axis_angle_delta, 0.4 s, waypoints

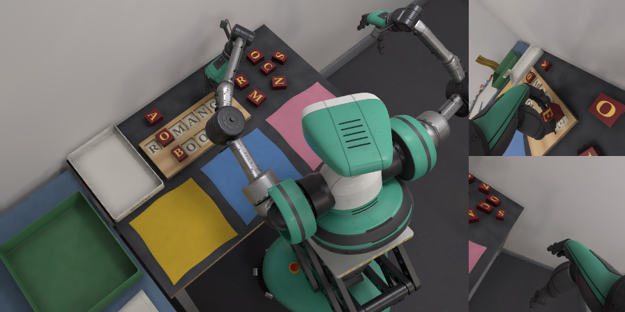R 495 -348 180, 0 0 -100, 100 0 0, 96, tips 15 -12 123, 21 106 124, 4 106 125, -13 107 122, -28 104 102. L 645 157 81, -10 0 -100, 0 -100 0, 25, tips 15 -25 124, 24 -65 125, 7 -64 126, -10 -43 56, -22 -42 51. Base. Camera -265 517 1520, 40 -18 -90, -47 -88 -4

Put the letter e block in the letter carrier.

right position: 0.0 0.0 0.0
left position: -1.5 -0.4 -2.1; rotation: -0.03 0.07 1.00 10.0; gripper: 1.0; thumb: 0.1 -1.8 -0.5; index: -0.1 0.9 -0.3; middle: 0.0 1.0 -0.4; ring: 0.0 0.0 0.0; little: 0.1 0.1 0.1
